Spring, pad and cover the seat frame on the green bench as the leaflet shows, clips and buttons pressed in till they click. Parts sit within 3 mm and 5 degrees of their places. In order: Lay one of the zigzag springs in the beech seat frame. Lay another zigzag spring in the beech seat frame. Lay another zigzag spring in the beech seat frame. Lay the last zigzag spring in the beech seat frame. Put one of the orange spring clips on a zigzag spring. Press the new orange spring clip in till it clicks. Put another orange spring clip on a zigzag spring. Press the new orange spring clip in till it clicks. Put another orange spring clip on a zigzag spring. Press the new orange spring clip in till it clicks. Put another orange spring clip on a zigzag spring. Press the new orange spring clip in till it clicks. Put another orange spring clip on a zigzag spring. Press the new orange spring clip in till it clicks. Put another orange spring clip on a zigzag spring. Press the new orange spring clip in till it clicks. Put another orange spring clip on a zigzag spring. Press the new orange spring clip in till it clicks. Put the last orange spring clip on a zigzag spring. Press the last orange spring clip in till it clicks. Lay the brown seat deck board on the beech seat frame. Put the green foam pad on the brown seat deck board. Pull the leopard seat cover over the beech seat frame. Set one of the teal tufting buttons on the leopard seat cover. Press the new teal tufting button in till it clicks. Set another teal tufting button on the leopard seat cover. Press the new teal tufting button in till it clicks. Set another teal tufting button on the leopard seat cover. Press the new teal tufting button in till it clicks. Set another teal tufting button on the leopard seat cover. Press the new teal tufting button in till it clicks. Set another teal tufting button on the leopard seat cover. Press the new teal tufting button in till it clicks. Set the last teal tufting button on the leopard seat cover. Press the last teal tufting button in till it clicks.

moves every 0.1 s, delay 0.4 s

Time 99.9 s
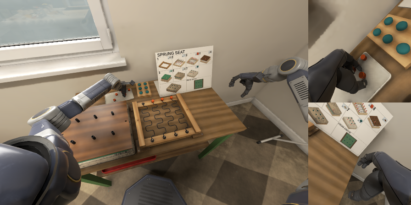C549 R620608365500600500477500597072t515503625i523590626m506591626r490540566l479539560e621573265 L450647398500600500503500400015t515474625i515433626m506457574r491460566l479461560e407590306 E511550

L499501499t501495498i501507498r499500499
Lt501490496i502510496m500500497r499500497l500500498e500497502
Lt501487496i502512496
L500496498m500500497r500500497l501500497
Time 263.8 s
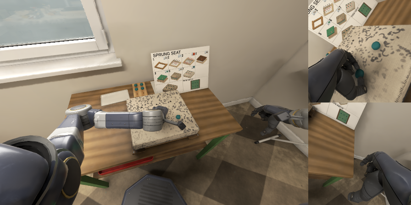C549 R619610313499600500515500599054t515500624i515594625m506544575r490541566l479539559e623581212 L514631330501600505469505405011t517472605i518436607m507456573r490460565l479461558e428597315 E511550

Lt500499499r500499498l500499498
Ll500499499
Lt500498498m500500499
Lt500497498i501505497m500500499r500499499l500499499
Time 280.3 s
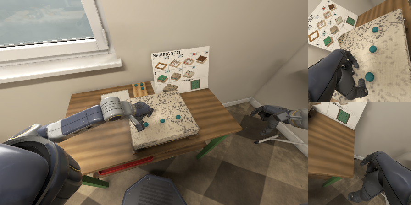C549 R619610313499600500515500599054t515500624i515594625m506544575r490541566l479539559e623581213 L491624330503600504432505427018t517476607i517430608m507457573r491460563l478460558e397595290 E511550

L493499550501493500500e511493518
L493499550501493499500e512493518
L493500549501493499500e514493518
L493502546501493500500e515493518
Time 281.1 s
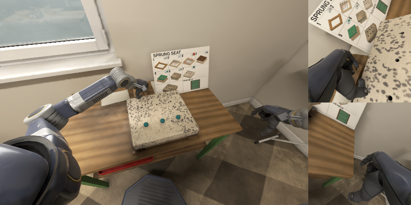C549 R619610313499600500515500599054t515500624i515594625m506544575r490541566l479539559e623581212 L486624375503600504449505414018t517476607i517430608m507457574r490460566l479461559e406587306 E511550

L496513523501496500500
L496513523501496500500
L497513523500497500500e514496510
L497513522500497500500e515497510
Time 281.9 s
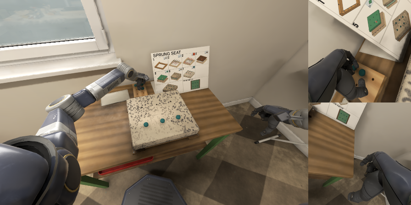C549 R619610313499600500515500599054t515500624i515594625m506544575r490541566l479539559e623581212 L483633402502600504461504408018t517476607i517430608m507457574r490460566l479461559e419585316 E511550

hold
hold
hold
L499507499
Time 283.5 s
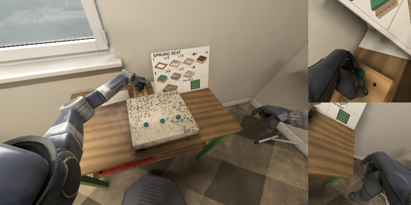C549 R619610313499600500515500599054t515500624i515594625m506544575r490541566l479539559e623581212 L482646410502600505464505407018t517476607i517430608m507457574r490460566l479461559e427590318 E511550

L499500499i500505500
Li500505500
Lt500503500i500501500
Lt500500499i500502499r500499499l500500499
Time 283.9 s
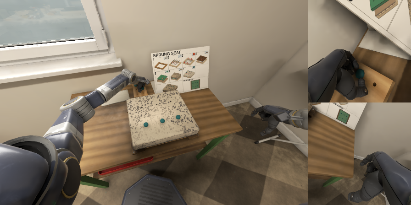C549 R619610313499600500515500599054t515500624i515594625m506544575r490541566l479539559e623581212 L482646410501600505464505407015t517474607i517432608m507457574r490460566l479461559e427589318 E511550

Lt501497498i501504498m500500497r500500497l500500497
Lt500495498i501505497l501500497
L499496499m500500497r500500497
L499493499t500494498i501507498m500500497r500500497l501499498
L499491499m500500497l501499498
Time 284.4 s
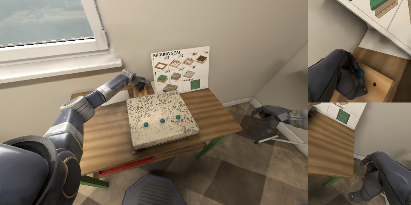C549 R619610313499600500515500599054t515500624i515594625m506544575r490541566l479539559e623581212 L482646410501600505464505407013t517474607i518436608m507457574r490460566l479461559e427589318 E511550

L500491499t500495498m500500497r500500497l500500498
L500491499t500497499i501505498m500500497l500500498
L499490499t500499499i501504498m500500497r500499498l500500498
L499489499m500499498l500499499e498493503
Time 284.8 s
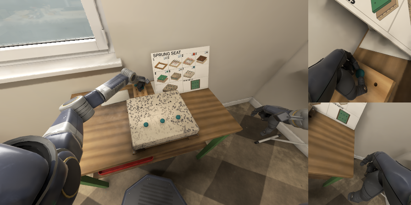C549 R619610313499600500515500599054t515500624i515594625m506544575r490541566l479539559e623581212 L482645410501600505464505407010t518471606i518436608m507456569r490460562l479460556e427589318 E511550

L500487499m500499500r500498499e498492503
L501485498e498493502
L504483495
L512482487
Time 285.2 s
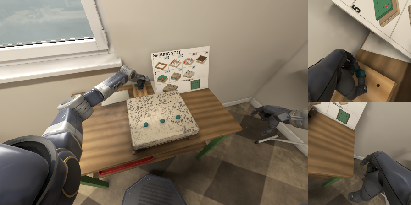C549 R619610313499600500515500599054t515500624i515594625m506544575r490541566l479539559e623581212 L482640410501600505464505407010t518472607i518436608m507456565r490460559l479460553e426588319 E511550

L521481478500499500500
L528481472
L532482469500499500500t499498498r500500501l500500501e503495503
L534485467t499497498i500505498r500499500e506495504
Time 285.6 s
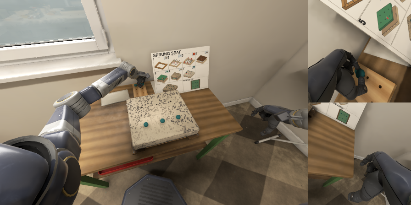C549 R619610313499600500515500599054t515500624i515594625m506544575r490541566l479539559e623581212 L483634408501600505464505407011t518472607i518436608m507455566r490458558l478459553e425584319 E511550

L535489466499499500500m500500499r500499499l500500499e509497505
L536493465t500496498i501506497m500500498r500499498l500499498e513499506
L536496464500499500500t500495498i501507497e517502506
L536499464500498500500m500500498r500500498e519502506
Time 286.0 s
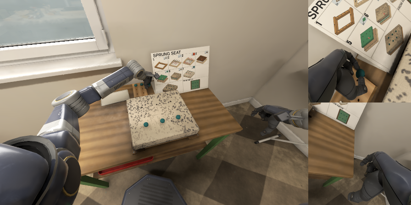C549 R619610313499600500515500599054t515500624i515594625m506544575r490541566l479539559e623581212 L496626396501600505466505406011t518472606i518436608m507455566r490458559l478459553e424583320 E511550

L535500465e522502506
L533501467e523501506
L530502470
L521503479500499500500
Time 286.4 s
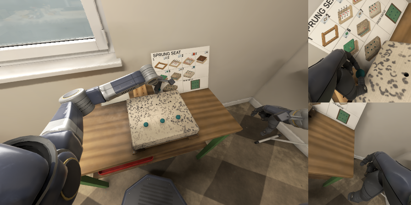C549 R619610313499600500515500599054t515500624i515594625m506544575r490541566l479539559e623581212 L512623380501600505468505405011t518471607i518436608m507455564r490457557l478458552e429582322 E511550

L512504487
L504503494
hold
L499499499
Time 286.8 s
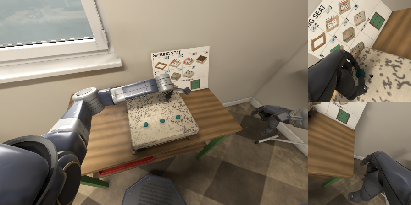C549 R619610313499600500515500599054t515500624i515594625m506544575r490541566l479539559e623581212 L527624366501600505469505405011t518471607i518436608m507455563r490457556l478458552e439583324 E511550

L499499499
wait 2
L499500500
L499503501
L499506500
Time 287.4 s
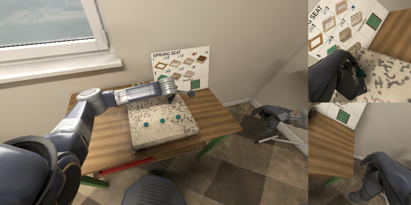C549 R619610313499600500515500599054t515500624i515594625m506544575r490541566l479539559e623581212 L529625364501600505469505405011t518471607i518436608m507455563r490457556l478458552e442584325 E511550

L499507499
L498506499
L498506499
L499506499
L499505499
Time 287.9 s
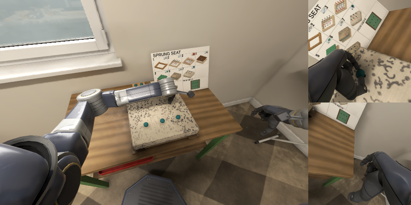C549 R619610313499600500515500599054t515500624i515594625m506544575r490541566l479539559e623581212 L529627364501600505469505405011t518471607i518436608m507455563r490457556l478458552e442585324 E511550

L499504499
hold
hold
Lt500498499i501504499
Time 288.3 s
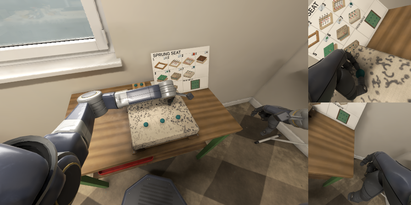C549 R619610313499600500515500599054t515500624i515594625m506544575r490541566l479539559e623581212 L529630364501600505469505405011t518471607i518436608m507455563r490457556l478458552e442587324 E511550

L499502499t501500500i500501500
Lt500502500i500498500
L499501499t500503500i500497500
L499500499t499505500i499496500
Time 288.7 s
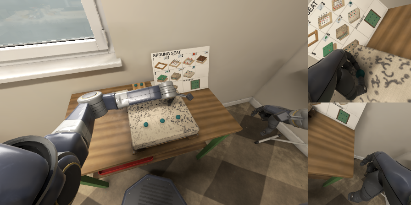C549 R619610313499600500515500599054t515500624i515594625m506544575r490541566l479539559e623581212 L529630364501600505469505405011t517471607i518436608m507455563r490457556l478458552e442587323 E511550

L499497499i499495500m500501503r500501502l500500501
L499494499500500499500m500501506r500503503l501502503
L499493500m500500506r500502506l501503504
L500491503m500500506r500501504l501502505
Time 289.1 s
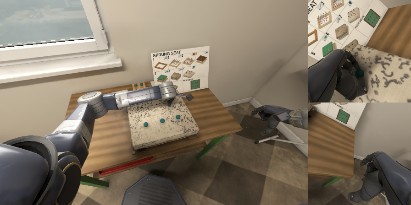C549 R619610313499600500515500599054t515500624i515594625m506544575r490541566l479539559e623581212 L529631364501600505469505405014t517474607i518434608m507455563r490457556l478458552e442587323 E511550

L501491506m499500505l500500503e503491504
L502494509m499500504r500500502l500499503
L502496511r500500502l500500502
L502499508r500500502
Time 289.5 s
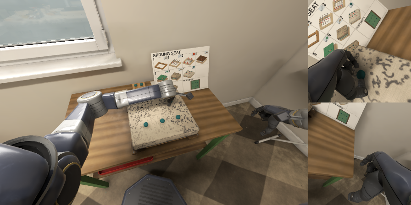C549 R619610313499600500515500599054t515500624i515594625m506544575r490541566l479539559e623581212 L529629364501600505469505405019t517477607i517430608m507456569r490460561l479461555e441587323 E511550

L501503504r500500502
L499507501r500500502l501500501
L499509499
L499510499
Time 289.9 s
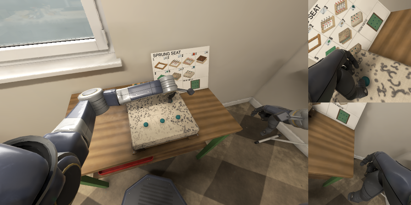C549 R619610313499600500515500599054t515500624i515594625m506544575r490541566l479539559e623581212 L530627369501600505469505405019t517477607i517429608m506456574r490460564l478461559e443584325 E511550

L499514500t501500501
L498517501
L498519501
L498519502
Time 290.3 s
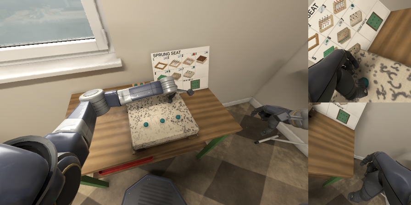C549 R619610313499600500515500599054t515500624i515594625m506544575r490541566l479539559e623581212 L530629369502600505469505405019t516476606i517429608m506456574r490460566l479461560e444585325 E511550

L498517503t503502504
L498510503
L498501503t504503505e498497501
L499495501t503504506
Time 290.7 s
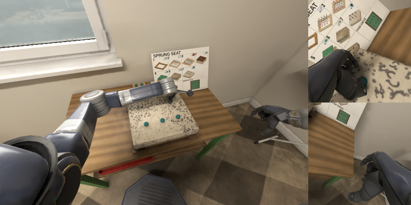C549 R619610314499600500515500599054t515500624i515594625m506544575r490541566l479539559e624581214 L531630370502600505469505405017t515474603i517429608m506456574r490460566l479461560e445586326 E511550

L498491497t503503505
L497492490
L495495486t499499499
L495501487t498498497
